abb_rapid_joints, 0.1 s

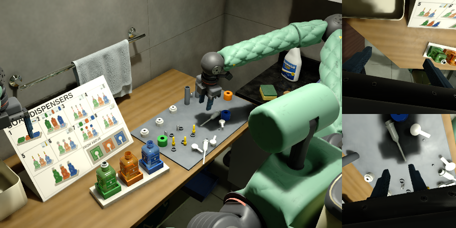R joints 130 51 -118 128 -78 77 -14, 611 -197 941, 16 -4 -99, -98 8 -17, 40. L joints 137 76 -106 105 -71 115 -148, 598 557 1138, 0 0 -100, 0 -100 0, 110. Torso joints 461. Camera -268 643 1776, 64 -48 -59, -61 -80 -1
T_ROB_R: MoveAbsJ [130.0,50.7,-118.2,128.4,-78.2,77.5,-13.6], vmax, fine, tool0;
T_ROB_R: g_MoveTo 40.0;
T_ROB_L: MoveAbsJ [137.2,75.8,-106.3,104.7,-71.0,115.2,-148.5], vmax, fine, tool0;
T_ROB_L: g_MoveTo 110.0;
Set_torso [460.7];

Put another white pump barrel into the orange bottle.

T_ROB_R: MoveAbsJ [127.9,54.3,-119.8,125.5,-75.5,81.1,-28.5], vmax, fine, tool0;
T_ROB_L: MoveAbsJ [137.1,75.9,-106.4,104.7,-71.0,115.2,-148.5], vmax, fine, tool0;
